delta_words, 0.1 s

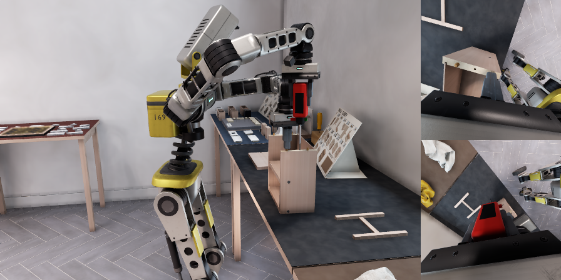R 280 191 1174, 1 100 -1, -91 1 41, 42. L 264 367 1295, 1 100 -1, -99 1 -11, 0. Base. Camera 1432, -1 25 97, 100 3 0

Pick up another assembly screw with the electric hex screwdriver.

R right 2 near 2 tipaway 0 close 10 L down 4 tipaway 0 open 1 B500500500
